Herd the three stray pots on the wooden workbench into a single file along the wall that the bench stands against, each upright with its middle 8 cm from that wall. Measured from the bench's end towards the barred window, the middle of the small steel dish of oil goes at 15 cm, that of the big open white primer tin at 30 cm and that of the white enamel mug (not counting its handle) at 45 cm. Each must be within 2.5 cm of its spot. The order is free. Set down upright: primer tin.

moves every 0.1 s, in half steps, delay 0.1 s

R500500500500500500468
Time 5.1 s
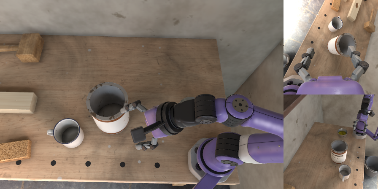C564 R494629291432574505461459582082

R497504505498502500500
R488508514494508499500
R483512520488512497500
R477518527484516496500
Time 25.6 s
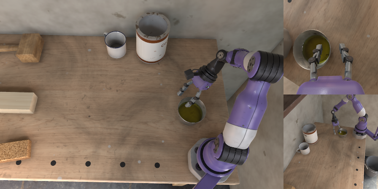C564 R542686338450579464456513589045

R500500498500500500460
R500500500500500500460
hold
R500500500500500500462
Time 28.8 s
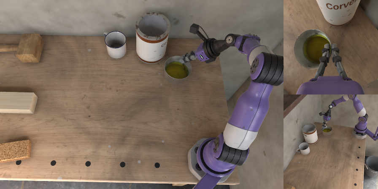C564 R543674375443579522550512586004

R537500516498536500500
R538500520498536500500
R537500526500536500500
R535502532500536500500
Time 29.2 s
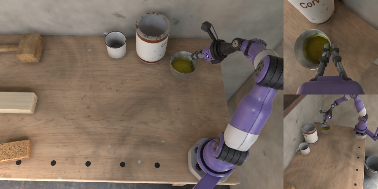C564 R553675379452579538574513566004

R533504539500536500500
R529504548500538500500
R525504556500536500500
R519506563500532500500
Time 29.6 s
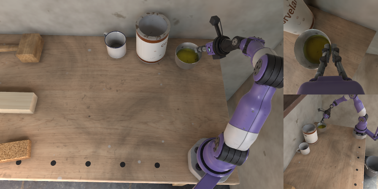C564 R559676387464579549588513546004

R513506565500530500500
R505504555502522500500
R502502542502514500500
R500500523
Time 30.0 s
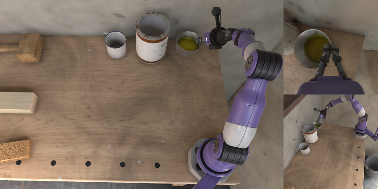C564 R563677401476579556596512524004

hold
R498500500500500500500
hold
hold
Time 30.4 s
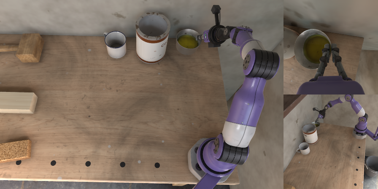C564 R562677403477579556597512522004

R500510500
R500524500
R500532500
R500530500
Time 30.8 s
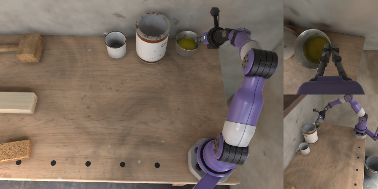C564 R562681403477579556597512522004

R500524500
R500518500500500500528
hold
R500502498
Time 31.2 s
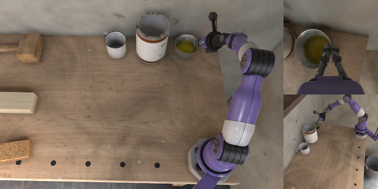C564 R562686403477579556597512522004

hold
hold
hold
hold
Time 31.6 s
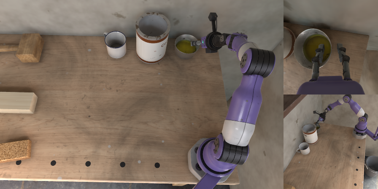C564 R563686403477579556597512522034

hold
hold
hold
R501480496
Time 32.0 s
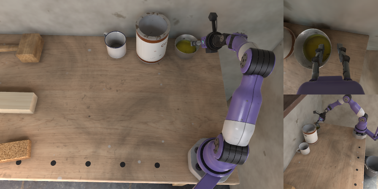C564 R563686403477579556597512522034

R502458490
R501442480500498498500
R495432470501494496540
R479428453502488492540
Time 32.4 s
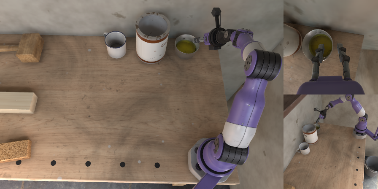C564 R563676400477579557597511523034

R464432439503484488540
R458444436503482488540
R459456440502482490531
R467470452501484494500
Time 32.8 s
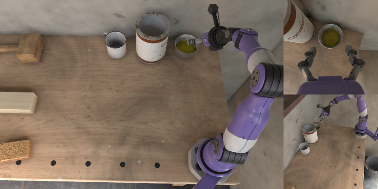C564 R555662387477579556594502535080

R475480467499488496500
R487490484
hold
R498502500
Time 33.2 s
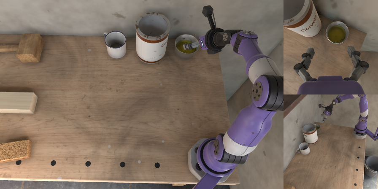C564 R551658381476580555591500541082

hold
R500500500
hold
hold
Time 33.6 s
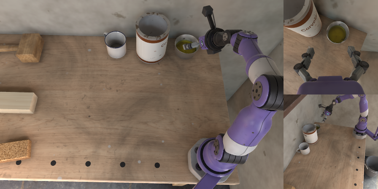C564 R551658381476580555591500541082

hold
hold
hold
hold
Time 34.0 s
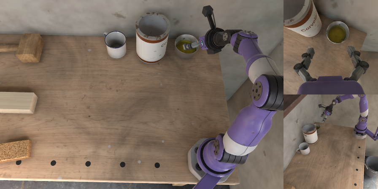C564 R551658381476580555591500541082

hold
hold
hold
hold
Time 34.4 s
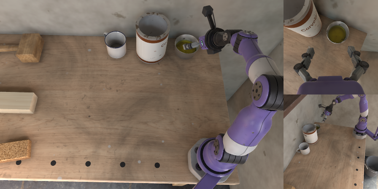C564 R551658381476580555591500541082

hold
hold
hold
hold
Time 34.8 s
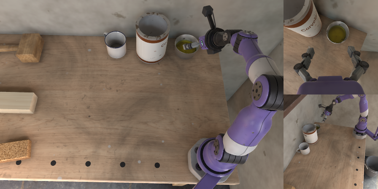C564 R551658381476580555591500541082

done
